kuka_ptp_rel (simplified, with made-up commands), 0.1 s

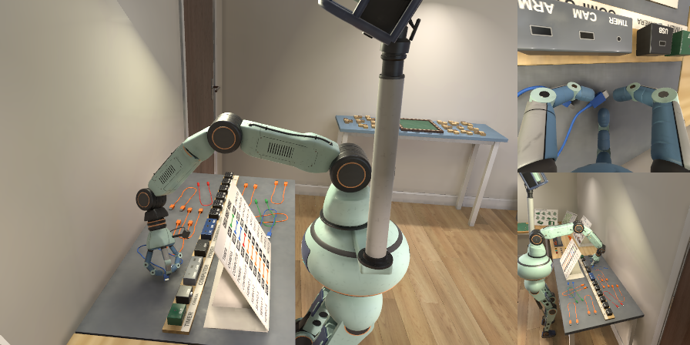R joints 1 67 69 28 61 -80, 533 94 20, -29 41 -87, 51 83 22, 30, tips 0 -23 133, 20 12 133, -20 11 132. Torso joints 313. Base. Camera 180 1069 843, 7 -91 -41, -100 -9 4

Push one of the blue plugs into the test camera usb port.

PTP_REL {A1 -0.04, A2 0.58, A3 -0.44, A4 0.03, A5 -0.14, A6 -0.03}
GRIP(30.1)
